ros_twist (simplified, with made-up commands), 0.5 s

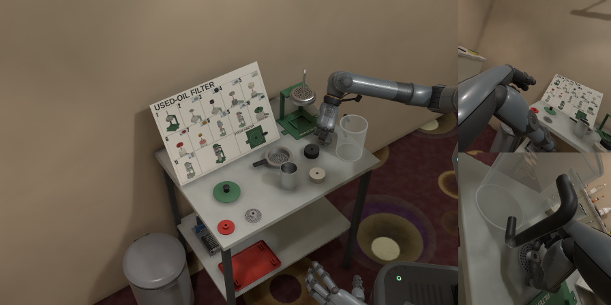R 487 -376 734, 22 2 -98, 13 99 5, 9, tips 18 28 107, 25 62 109, 6 45 63, -14 43 56. L 455 295 921, 23 -92 -31, -92 -10 -38, 96, tips 17 13 122, 29 -106 123, 6 -107 125, -18 -107 121. Base. Camera 558 924 1978, 15 -69 -71, -99 -16 -6

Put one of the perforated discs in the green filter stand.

right_twist: {linear: {x: -0.002, y: -0.001, z: -0.001}, angular: {x: 0.00, y: 0.00, z: 0.00}}
right_gripper: {position: 0.019}
right_thumb: {thumb_x: 0.000, thumb_y: -0.010, thumb_z: 0.000}
right_index: {index_x: 0.001, index_y: 0.013, index_z: 0.000}
right_middle: {middle_x: 0.000, middle_y: 0.001, middle_z: 0.011}
right_ring: {ring_x: 0.000, ring_y: -0.001, ring_z: 0.009}
left_twist: {linear: {x: 0.000, y: 0.000, z: 0.000}, angular: {x: 0.00, y: 0.00, z: 0.00}}
left_gripper: {position: 0.096}
left_thumb: {thumb_x: 0.000, thumb_y: 0.000, thumb_z: 0.000}
left_index: {index_x: 0.000, index_y: 0.000, index_z: 0.000}
left_middle: {middle_x: 0.000, middle_y: 0.000, middle_z: 0.000}
left_ring: {ring_x: 0.000, ring_y: 0.000, ring_z: 0.000}
cmd_vel: {linear: {x: 0.000, y: 0.000}, angular: {z: 0.000}}
